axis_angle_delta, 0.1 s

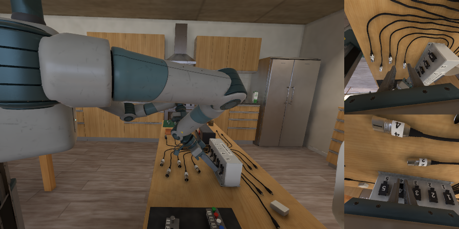R 697 -96 40, 59 -37 -72, 52 85 0, 14. L 674 113 124, -16 -56 -82, 96 -28 0, 40. Base. Camera 134 -562 453, 53 82 -21, 84 -54 3

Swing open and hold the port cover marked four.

right position: -0.2 -0.1 0.1; rotation: 0.66 0.75 0.01 1.3; gripper: 1.1
left position: 0.0 0.0 0.0
base: 0.0 0.0 0.0
